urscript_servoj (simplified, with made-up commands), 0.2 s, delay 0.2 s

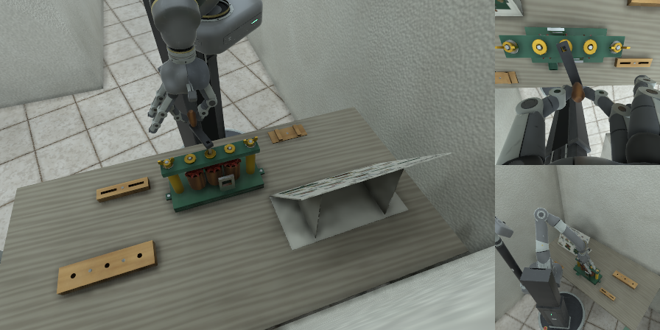R joints -15 42 -82 141 44 54 3, 232 -291 275, -3 -6 -100, -61 -79 7, 17, tips 0 -21 175, 30 107 171, 0 19 177, -30 107 171. Torso joints 877. Base. Camera 665 -606 781, -34 45 -83, 80 60 0
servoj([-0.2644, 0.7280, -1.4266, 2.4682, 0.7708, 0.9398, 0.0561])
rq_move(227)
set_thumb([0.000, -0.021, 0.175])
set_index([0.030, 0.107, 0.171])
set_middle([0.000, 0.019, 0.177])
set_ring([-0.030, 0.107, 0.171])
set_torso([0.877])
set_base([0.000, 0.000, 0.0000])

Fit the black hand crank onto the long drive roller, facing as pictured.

servoj([-0.2153, 0.7392, -1.3563, 2.4744, 0.8514, 0.8956, 0.0238])
rq_move(252)
set_thumb([0.000, -0.003, 0.168])
set_middle([0.000, -0.008, 0.165])
set_base([0.000, 0.000, -0.0002])
